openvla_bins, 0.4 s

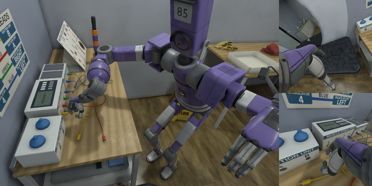R -339 122 836, -25 93 26, -82 -34 45, 14, tips 17 27 106, 17 67 107, 7 44 74, -10 40 66. L 252 144 407, -8 76 64, 78 -35 52, 96, tips 15 12 123, 21 -106 124, 4 -106 125, -13 -107 122. Base. Camera 1517, 8 -76 -64

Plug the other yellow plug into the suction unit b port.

147 154 118 135 80 99 36 128 128 128 128 128 128 128 128 128 128 128 128 128 128 128 128 128 128 255 128 128 128 128 128 128 128 128 128 128 128 128 128 128 128
